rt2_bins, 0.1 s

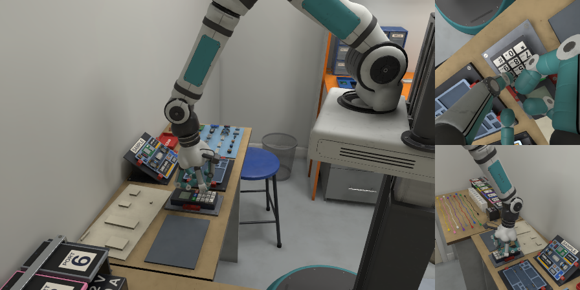R 449 179 52, -25 -5 -97, 95 20 -26, 20, tips 0 0 146, 25 -9 109, 16 22 108, -16 22 109, -25 -9 108. Base. Camera 86 924 637, 35 -81 -47, -92 -40 0

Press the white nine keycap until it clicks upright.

0 126 127 127 128 128 128 222 128 128 128 128 128 128 128 128 128 128 128 128 128 128 128 128 128 128
